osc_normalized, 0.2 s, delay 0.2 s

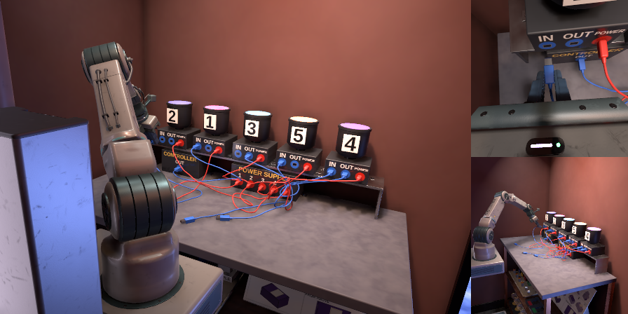R 653 423 147, 57 -1 -82, -2 -100 1, 15. Base. Camera -385 -375 502, 88 37 -30, 41 -91 6

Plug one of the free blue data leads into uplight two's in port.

[0.067, -0.003, -0.001, 0.000, 0.000, 0.000, 1.00, 0.000, 0.000, 0.000]
